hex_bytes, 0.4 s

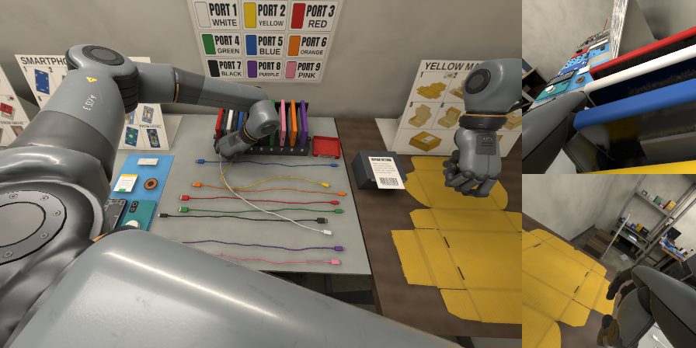R 464 406 236, 9 100 0, -11 1 -99, 13, tips 17 26 108, 26 67 109, 6 44 75, -13 40 67. L -107 555 440, -7 98 20, 96 1 28, 2, tips 12 -33 107, 25 -58 110, 6 -45 63, -14 -43 56. Base. Head 18 58. Camera 572, 0 84 54, 100 0 0

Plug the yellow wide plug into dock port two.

800800800800800800DD58008008008008008008008008008008008007FA7FC7FE800800800E7880F83D8038087B27FF8008008147FE7FD8138068007FD800800
